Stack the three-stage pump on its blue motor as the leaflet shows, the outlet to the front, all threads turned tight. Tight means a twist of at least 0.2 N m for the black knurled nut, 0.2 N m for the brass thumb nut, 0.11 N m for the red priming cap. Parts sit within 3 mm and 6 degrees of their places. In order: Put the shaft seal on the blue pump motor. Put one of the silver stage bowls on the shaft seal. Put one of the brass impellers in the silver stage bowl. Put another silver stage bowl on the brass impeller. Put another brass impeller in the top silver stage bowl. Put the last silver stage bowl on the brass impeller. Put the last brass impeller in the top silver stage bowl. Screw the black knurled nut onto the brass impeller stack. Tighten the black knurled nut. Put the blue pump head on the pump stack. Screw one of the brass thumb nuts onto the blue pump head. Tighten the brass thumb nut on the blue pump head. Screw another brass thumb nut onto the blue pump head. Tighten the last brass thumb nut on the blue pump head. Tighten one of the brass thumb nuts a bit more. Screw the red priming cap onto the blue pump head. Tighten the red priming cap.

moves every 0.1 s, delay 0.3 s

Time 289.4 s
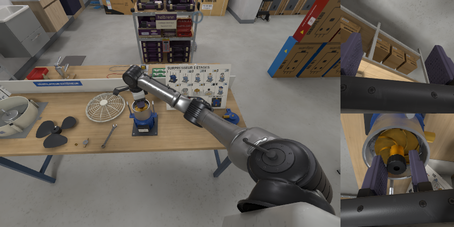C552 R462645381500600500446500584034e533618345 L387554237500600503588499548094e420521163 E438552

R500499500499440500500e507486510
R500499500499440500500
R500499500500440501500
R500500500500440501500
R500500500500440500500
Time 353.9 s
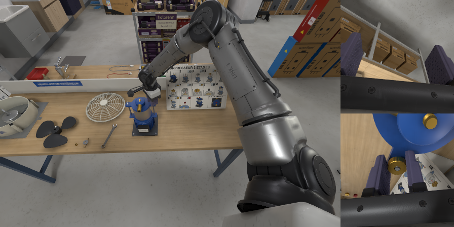C552 R479643381499600500464500593026e529538353 L387554237500600503588499548094e420521163 E438552

R502500500500558499500e494497496
R502500499499558500500e498499499
R502500499499558500500e499498499
R502500499499558499500e500500500
R501500499499558500500e502501501
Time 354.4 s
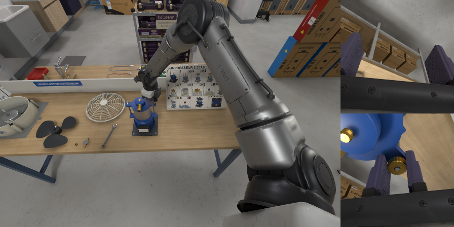C552 R479643381499600500565500576026e522535349 L387554237500600503588499548094e421521163 E438552

R501500499499557500500e501500500
R501500499499557500500e500500500
R501500499499558500500e502500501
R501500499499558500500e502500501
R501500499499557500500e501500501
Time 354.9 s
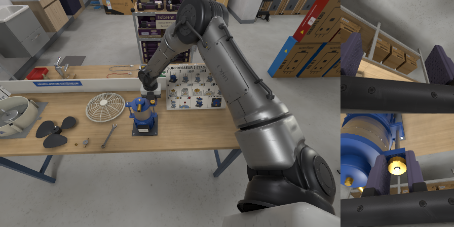C552 R479643381500600500598500480026e522534349 L387554237500600503588499548094e420521163 E438552

R500500499500557500500e500500500
R500500499500558500500
R500500499499554500500
R500500500499543500500e492498496
R500500500500529500510e499500500
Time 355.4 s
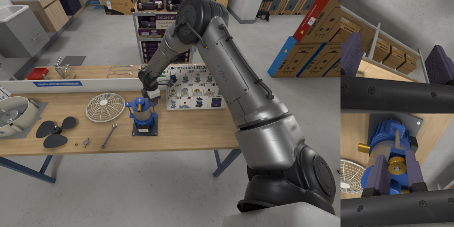C552 R479643381500600500529500404026e520534348 L387554237500600503588499548094e420522163 E438552

R500500500500514500508
hold
hold
hold
hold
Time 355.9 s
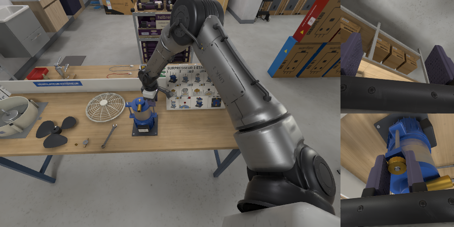C552 R479643381500600500473500404026e518533347 L387554237500600503588499548094e420521162 E438552

hold
hold
R500500500500483500500e509504506
R500500500500465500500e520508512
R501500500500454500500e529512517
R500500500500448500500
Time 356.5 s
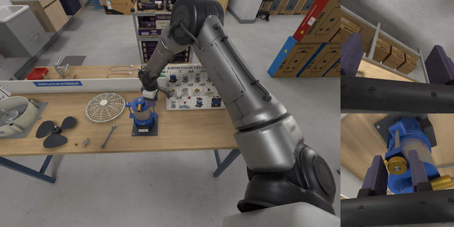C552 R479643381500600500482500402034e520534348 L387554237500600503588499548094e420521162 E438552

R500500500500446500500e521513512
R499500500500446500500
R501500500500446500500
R500500500500445500500
R500500500500445501500
